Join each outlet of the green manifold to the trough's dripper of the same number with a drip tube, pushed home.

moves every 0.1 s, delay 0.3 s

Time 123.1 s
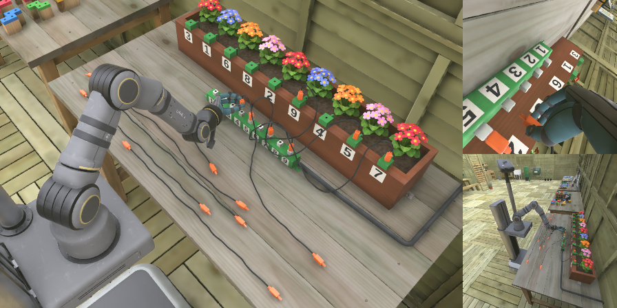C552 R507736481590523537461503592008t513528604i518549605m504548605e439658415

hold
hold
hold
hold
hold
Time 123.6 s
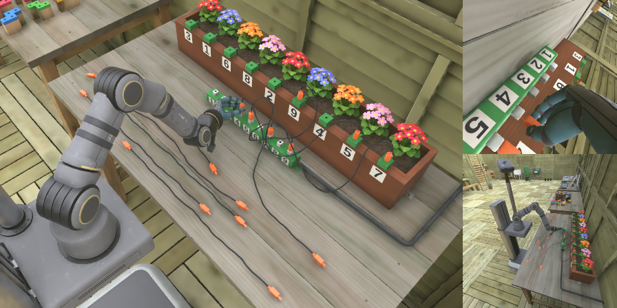C552 R508741481590524538461502592008t512528604i518549605m504548605e441661416

R501504499502500502500t503518493i499489496m500493496
R501507499504500503500t505527488i499484493m501490495
R502510498505500503500t505528486i499483492m501489494
R503512498505501502500t505529486i498482492
R504515496503501502500t506529486
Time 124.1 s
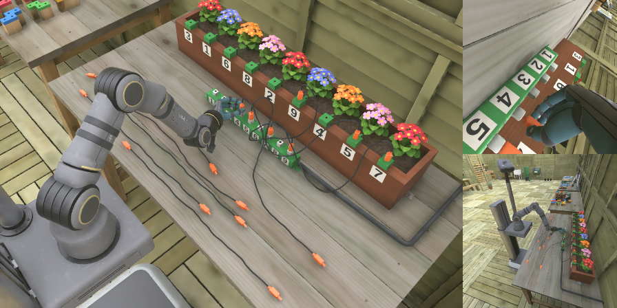C552 R508741481589524538461500592008t512528604i518548605m503548604e441661416

R504515496502501502500
R504512496502500502500
R505512495t511528486i503483492m499487494
R506512494t509528487i503481492m499489496
R506510494
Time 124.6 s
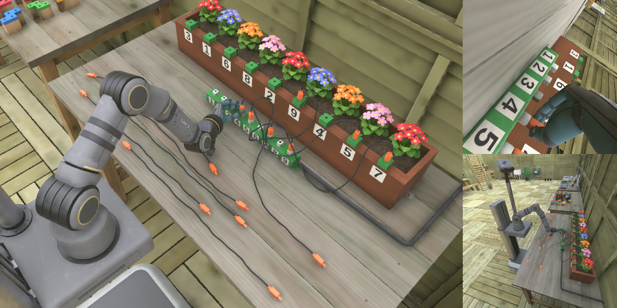C552 R508744480589523539461493592007t507529603i514548605m505549605e443665417

R504504497498501501500
R502497500496501500500
R501494502493501498500
R500493502491501497500
R500494502492501497500
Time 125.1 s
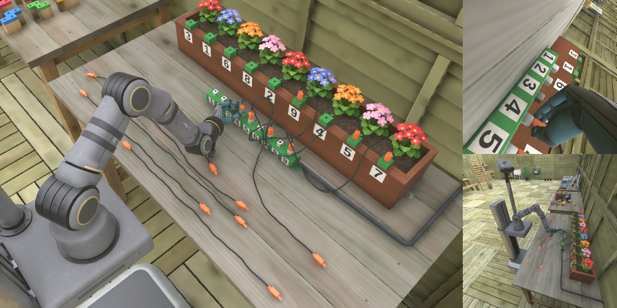C552 R508745480588524540460492592007t506531603i514550605m503551606e444666417

hold
R501496501498500499500t505528486m501489495
hold
hold
R500497500t503527487m500490495
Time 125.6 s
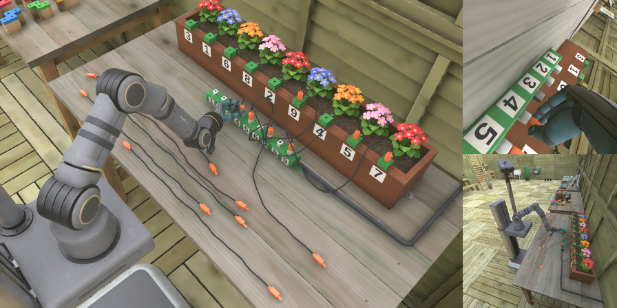C552 R508744480590525537462502592007t510530604i515549605m503549606e441663417

Rt502521491i501485494m500492497
Rt500508498i501495499m500497499
Rt500499500i500501500m501500500
Rt500499500i500501500m500501500
Rt499499500i499502500m500502500
Rt499499500i499503500m500503500
Rt500496499i500506499m500506499
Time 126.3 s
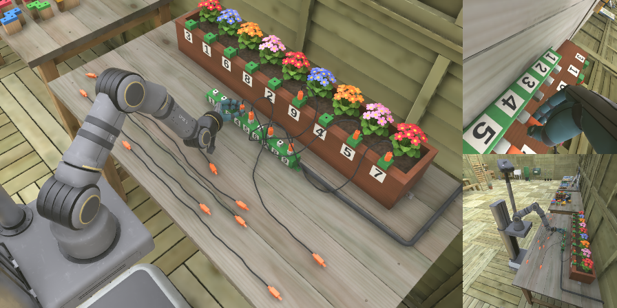C552 R508743481590525537461503592009t511528604i515550606m504550606e441662417

Rt501489499i501510499m500511499
Rt501487500i502512500m500511500
Rt501490501m500509500
Rt501495501i502505501
Rt501499500i501502500
